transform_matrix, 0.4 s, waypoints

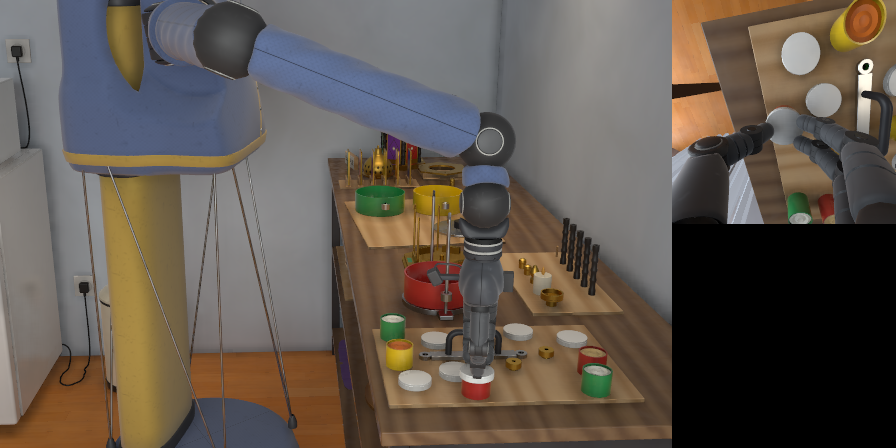R 756 -756 71, 1 1 -100, -1 100 1, 27, tips 0 -25 175, 15 25 177, -15 24 177. Base. Camera 753 -2024 677, -17 94 -29, 98 18 0
matrix: -1.000 -0.006 0.009 0.756 -0.006 1.000 0.006 -0.756 -0.009 0.006 -1.000 0.071; gripper: 0.027; thumb: 0.000 -0.025 0.175; index: 0.015 0.025 0.177; middle: -0.015 0.024 0.177
base: 0.000 0.000 0.000

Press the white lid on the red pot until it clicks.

matrix: -1.000 -0.006 0.008 0.754 -0.005 1.000 0.003 -0.757 -0.008 0.003 -1.000 0.051; gripper: 0.029; thumb: 0.000 -0.025 0.176; index: 0.015 0.026 0.178; middle: -0.015 0.025 0.178
